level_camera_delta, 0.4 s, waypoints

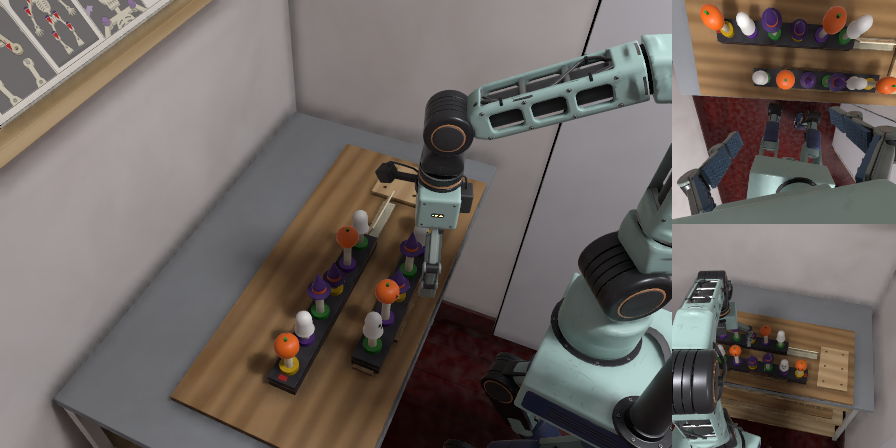R 141 771 639, -1 100 0, 11 1 99, 138. Base. Camera 1035, -1 73 68, 100 1 0

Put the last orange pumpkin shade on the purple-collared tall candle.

done
